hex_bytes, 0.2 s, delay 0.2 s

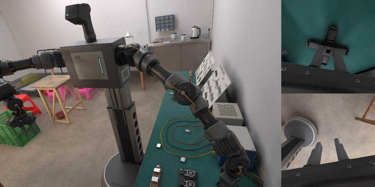R -738 563 739, 0 100 0, -96 0 -28, 33. L 296 751 429, 0 100 0, -84 0 -54, 26. Base. Camera 780, -6 46 88, 99 13 0

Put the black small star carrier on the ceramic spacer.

800800800800800800B317DF7F65D38047EA848FED800800800
